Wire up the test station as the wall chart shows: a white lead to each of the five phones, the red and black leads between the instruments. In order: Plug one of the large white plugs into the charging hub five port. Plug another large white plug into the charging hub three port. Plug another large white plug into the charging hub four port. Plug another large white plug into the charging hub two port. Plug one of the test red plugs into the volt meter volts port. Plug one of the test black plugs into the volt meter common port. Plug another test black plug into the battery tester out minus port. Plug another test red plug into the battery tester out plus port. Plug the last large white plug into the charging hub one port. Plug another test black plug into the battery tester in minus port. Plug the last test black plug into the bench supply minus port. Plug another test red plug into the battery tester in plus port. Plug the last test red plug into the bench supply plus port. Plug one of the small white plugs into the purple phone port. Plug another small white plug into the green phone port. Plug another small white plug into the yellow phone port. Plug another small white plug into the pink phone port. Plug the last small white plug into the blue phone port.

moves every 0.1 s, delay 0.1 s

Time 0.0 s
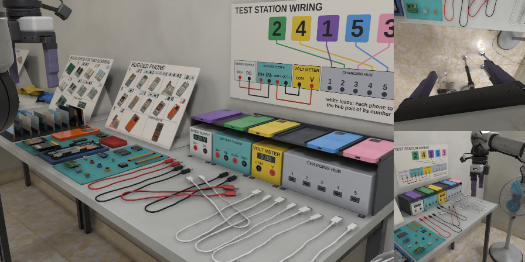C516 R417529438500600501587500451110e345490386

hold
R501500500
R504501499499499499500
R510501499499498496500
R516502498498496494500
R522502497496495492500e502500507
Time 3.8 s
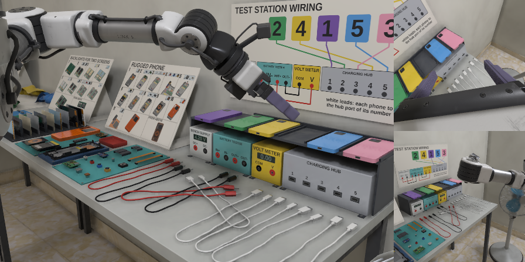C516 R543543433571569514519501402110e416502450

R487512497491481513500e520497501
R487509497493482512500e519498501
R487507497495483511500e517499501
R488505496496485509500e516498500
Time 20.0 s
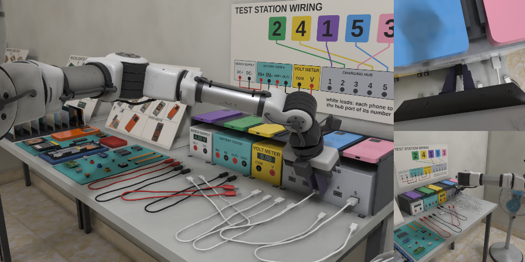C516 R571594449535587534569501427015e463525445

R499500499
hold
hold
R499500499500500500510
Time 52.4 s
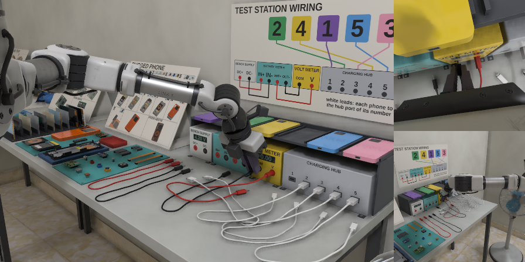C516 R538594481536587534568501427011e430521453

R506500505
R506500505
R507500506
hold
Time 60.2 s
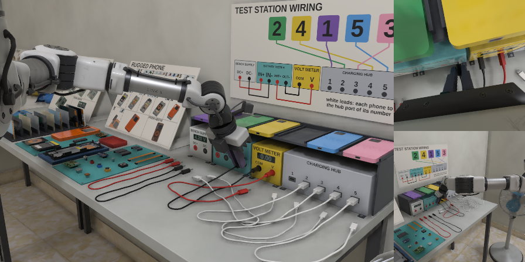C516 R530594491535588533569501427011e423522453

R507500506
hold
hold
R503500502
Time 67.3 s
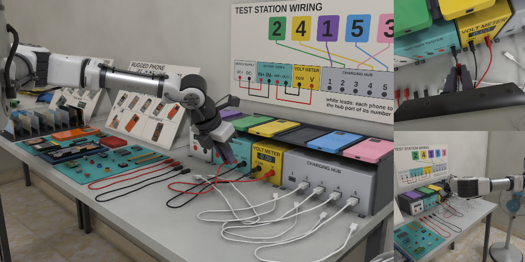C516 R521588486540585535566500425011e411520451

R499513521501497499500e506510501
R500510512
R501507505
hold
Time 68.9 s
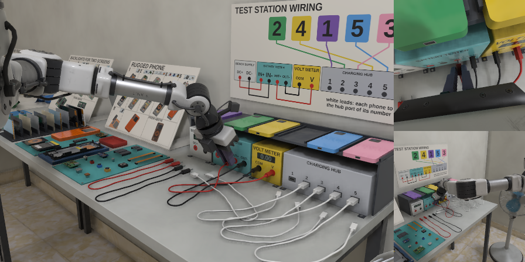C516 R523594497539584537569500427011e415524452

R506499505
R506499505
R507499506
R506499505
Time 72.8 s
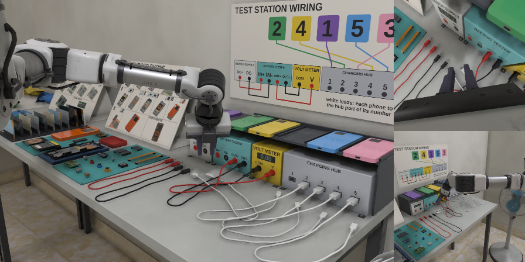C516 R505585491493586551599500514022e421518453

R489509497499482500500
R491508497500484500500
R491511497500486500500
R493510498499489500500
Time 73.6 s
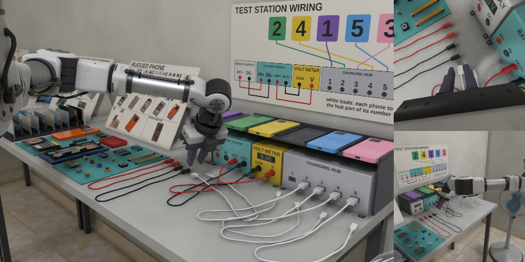C516 R498592490476586544588500547022e424523453

hold
hold
R500503500498501499500
R500507500495502498500
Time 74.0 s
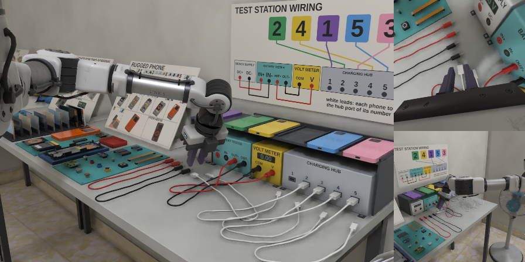C516 R498592489476587544588500547022e423524453

R499512500493502497500
R499515500493501496500
R499515500495501497500
R500513500
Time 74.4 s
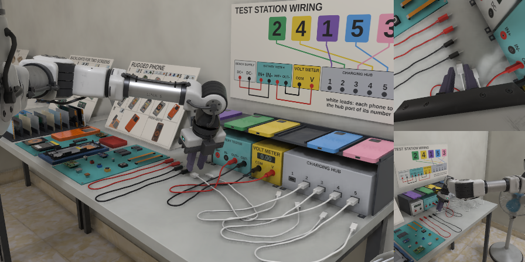C516 R498597489481591536589501545022e421528452

R500510500
R500506500
R500502500
hold
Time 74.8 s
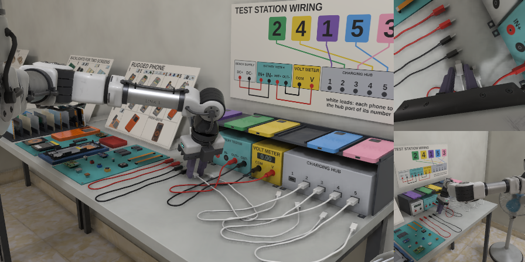C516 R498601489482592535590501545022e421530452

R500500500
hold
R500500500500500500478
hold
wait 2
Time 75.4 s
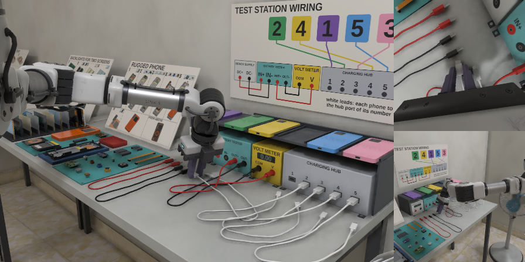C516 R498601489482592535590501545015e421530452

hold
R500496500
R500492500e501492501
R502487498500501500500
R505483494500502500500
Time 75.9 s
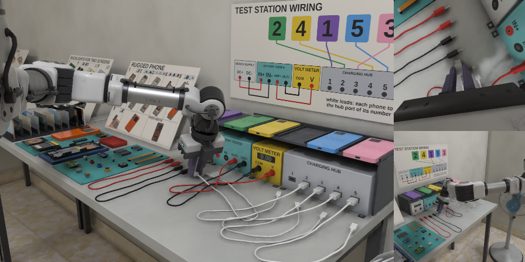C516 R498599489482592535590501545015e421527452

R510483488500504500500
R516486481500506500500
R522490474500509501500e513493501
R526495470501511501500e517493501
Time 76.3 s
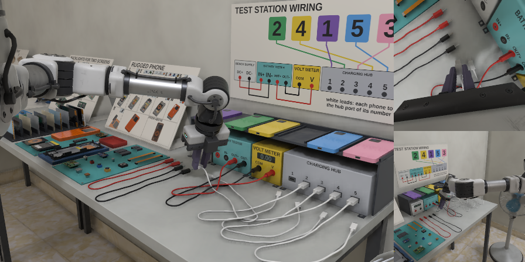C516 R503592483485592537593500538015e424524453

R528497468501511500500
R528497467501511500500
R528496467501512500500
R528497468501512500500e522497498
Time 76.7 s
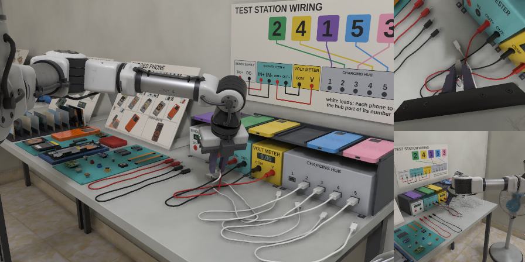C516 R515590469491591541598500521015e432524453

R527497471500512500500e523495498
R526497475501512500500e520495498
R524497482501514500500
R523495491501516500500
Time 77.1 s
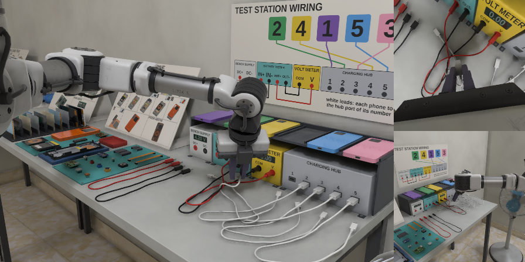C516 R527589456498590543600501502015e441522452

R521497498501517500500
R520499503502517499500
R519500506502518499500e501497500
R519500505501518499500e500496500
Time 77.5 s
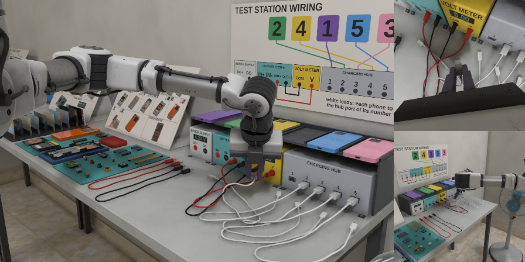C516 R536588456510589544597501477015e443521451

R519499505501518499500
R519499505502518499500
R519501505502518499500
R519503505501518499500
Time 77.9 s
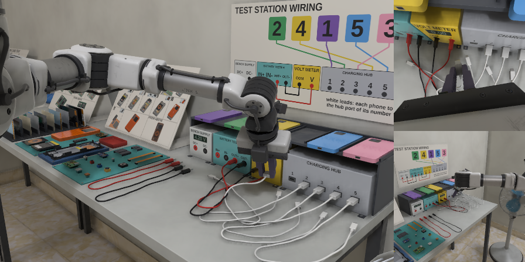C516 R544587458522588542587501451015e443521451

R518506505501517498500e500503500
R517510505501516498500e500503500
R513512504501512499500
R510512504501508499500
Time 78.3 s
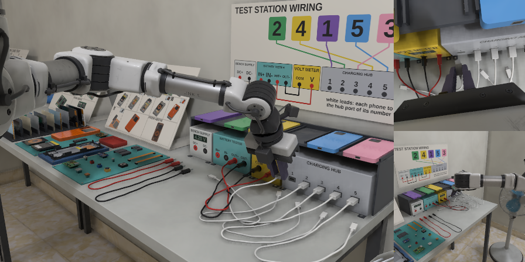C516 R552591460534587536572501431015e444523451

R506509503500504499500
R503506502500502500500
R501503501
R500501500
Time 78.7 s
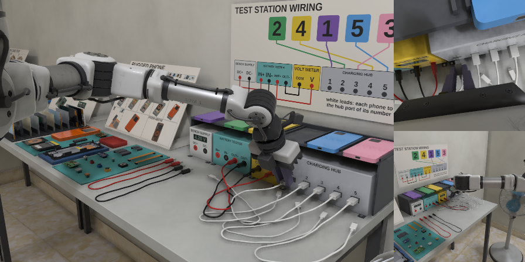C516 R554594461536587534568501427015e445525451

hold
hold
hold
hold
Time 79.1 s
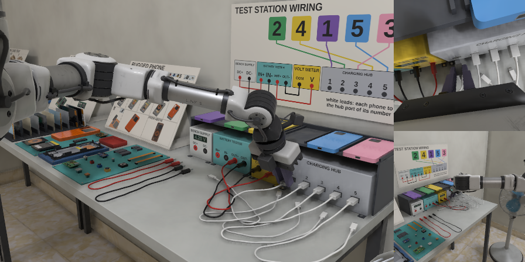C516 R554595461536587534568501427015e445525451

R501500501500499499500
R503500502
R504500503
R504499504
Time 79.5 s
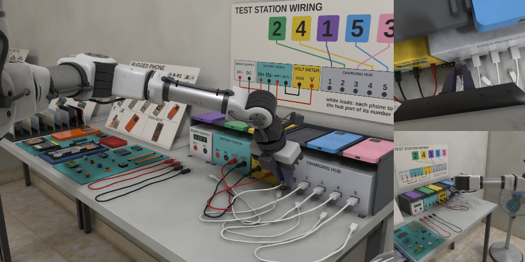C516 R555595462536586535569500427015e445526451

R504499504
R504500505
R505500505
R506500506
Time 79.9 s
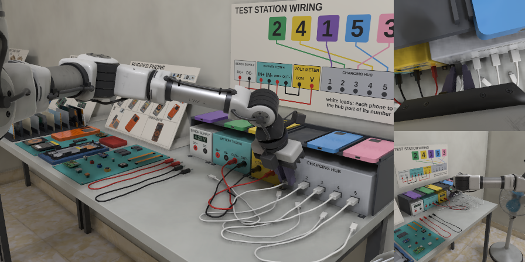C516 R556594463536587534569500427015e446526450

R506500506
R506500506
R504500504
hold
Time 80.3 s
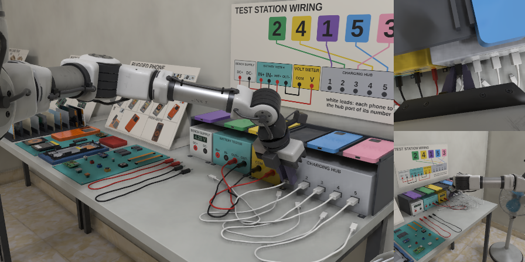C516 R557594464535587534569500427015e447526450

hold
R503500503
R501500502
R500500500
R499500499
hold
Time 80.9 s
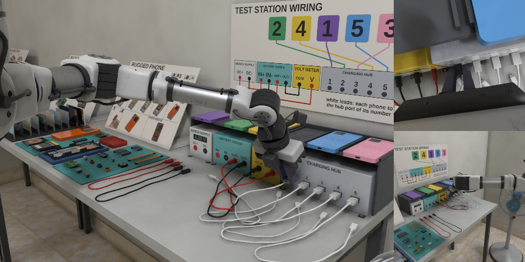C516 R557594464537586535569500427015e447526450

hold
R499500499500500500510
R499500499500500500504
R498499498
R497497497
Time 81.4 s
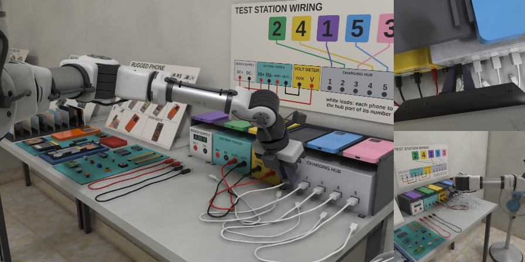C516 R556594463537586535569500427025e446527450

R497492498e497491501
R494488498
R487485500
R479483505
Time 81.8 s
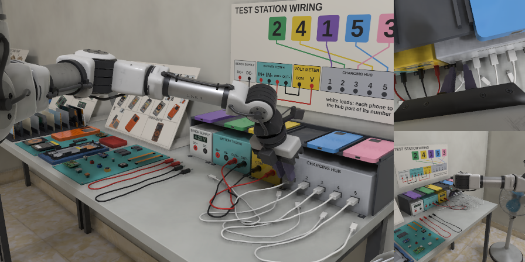C516 R553590463537586535569500427019e443523451

R471486512
R463491520e465490503
R458495524
R455498525
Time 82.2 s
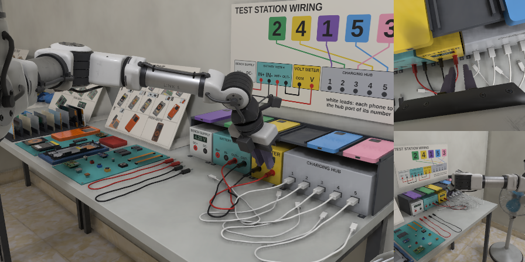C516 R538585470537586535569500427019e427519453

R454500526499499501500e456497497
R454500527e459495495
R455500526e459497493
R454500526e460499491
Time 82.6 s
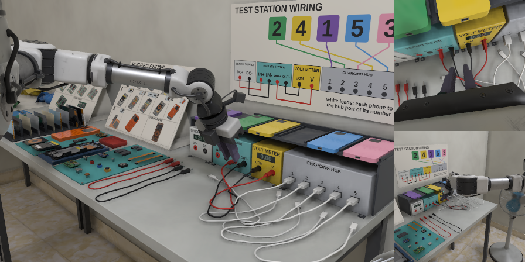C516 R518585482536587535569500428019e408518451

R454502526e461500489
R456505526e466501489
R461508523e472502490
R467512519e477506491
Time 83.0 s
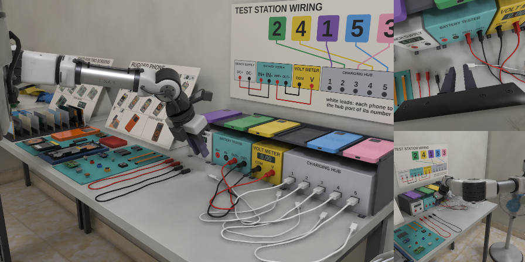C516 R500586493536587534569500428019e393519446

R476515514e483509493
R486512508e491506496
R493508504e496503498
hold
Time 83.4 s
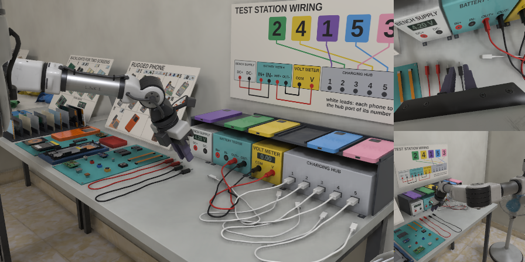C516 R492592497536587534569500428019e389522444

hold
hold
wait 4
R500503500500501500500
R500507499500502500500
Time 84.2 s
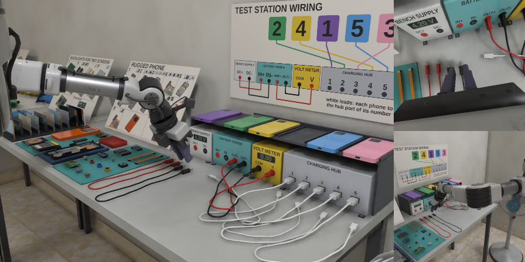C516 R492592498536587534569500428019e389522444

R500512499500503500500
R500515499501504500500
R500515499
R499512499
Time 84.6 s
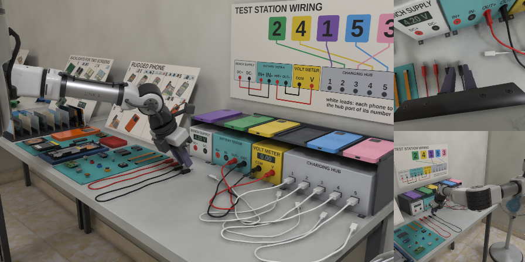C516 R492597497537587533566501424019e389526444

R500509499
R500506500
Re502499501
hold
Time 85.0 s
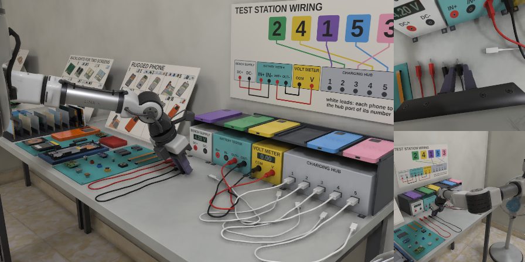C516 R492601497538586533565501424019e389527444

hold
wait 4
R499500500
hold
hold
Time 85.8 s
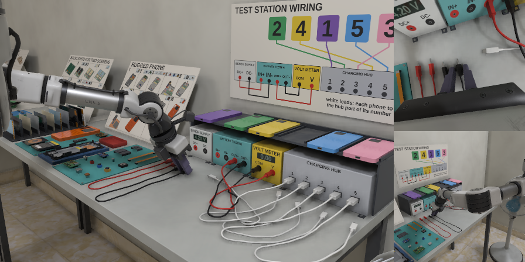C516 R492601497537587533566501424019e389527444

hold
R500501500500500500481
hold
R500500500
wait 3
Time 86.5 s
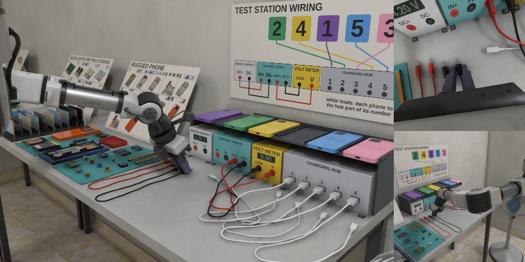C516 R492601497537587533566501424011e389527444

R500498500
R500495500
R503490500
R507483501
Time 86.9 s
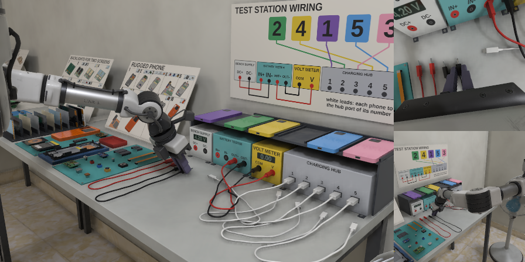C516 R492599497537587533566501425011e389526444

R515478502
R524476503500499499500e519486509
R533482505500498499500
R538493506500497500500
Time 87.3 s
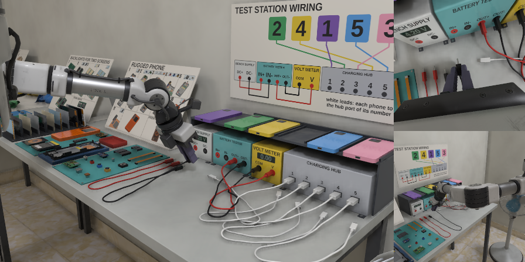C516 R500590498538586534566500425011e397521448

R536503506
R528510505
R518511504500499499500
R509509502
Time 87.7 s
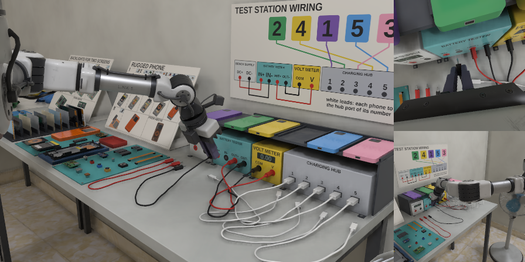C516 R514592500536587534568500427011e409525451

R503504502
Re503497501
R500500500
hold
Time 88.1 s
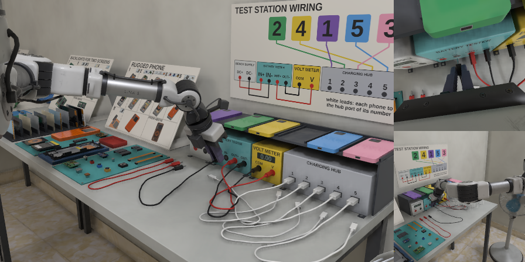C516 R515594501537586535569500427011e410525451

hold
hold
R500501500
R501501501500500501500
R503501502
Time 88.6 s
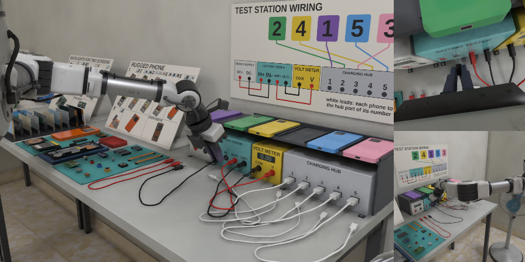C516 R515594501536586535569500427011e410525451

R504501503
R503500504
R503500504
R504500504
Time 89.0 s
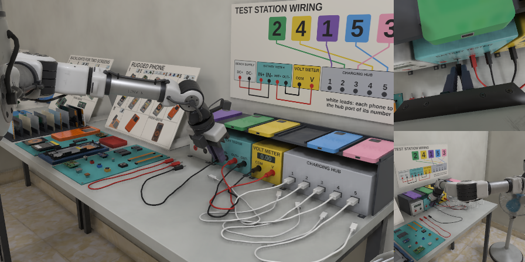C516 R517594502536587534569500427011e412525452

R505499504501500500500
R505499505
R505499505
R506499505
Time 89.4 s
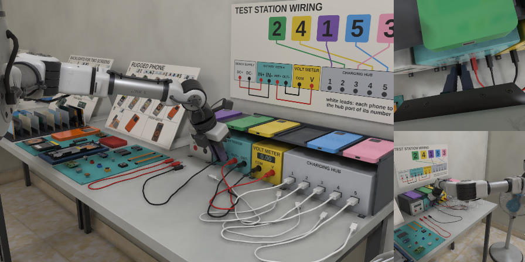C516 R518594503535587534569501427011e414525452

R506500506
R506500506
hold
hold
R503499502
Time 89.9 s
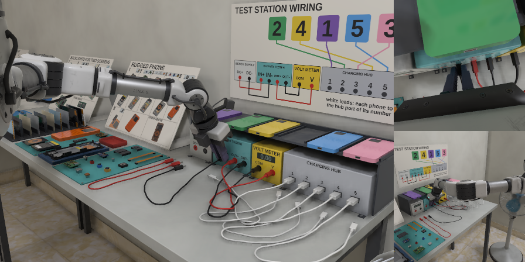C516 R519595504535587534569501427011e415526452

R501499501
R500499500
R499499499
hold
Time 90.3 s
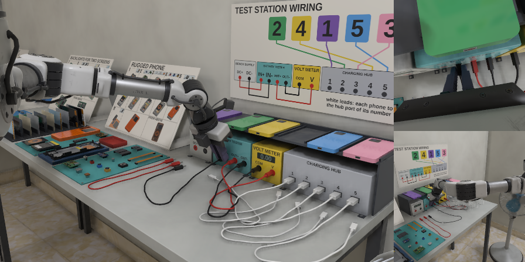C516 R519595504536587535569501427011e415526452

hold
R500500500
hold
hold
hold
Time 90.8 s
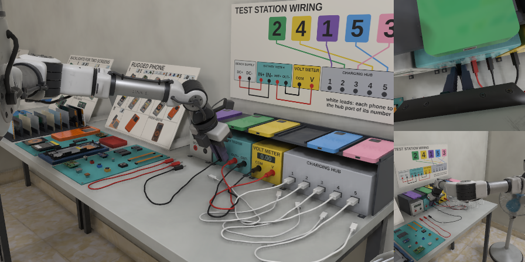C516 R519595504536586535569501427011e414526452

R500500500500500500510
R500500500500500500507
hold
hold
R499499499
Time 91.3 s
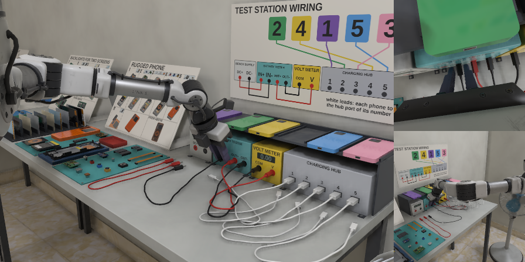C516 R519595504536586535569501427019e415526452

R498497498
R497494497
R495490496
R492487496
